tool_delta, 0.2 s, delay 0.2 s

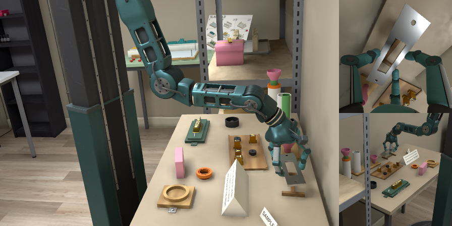R 295 587 958, 10 99 -5, -99 10 13, 55, tips 0 -45 152, 27 16 151, -26 15 151. Base. Camera 647, -4 36 93, 99 10 0

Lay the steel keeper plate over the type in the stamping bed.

R458522445525512443485t500522494i491488495m510485494
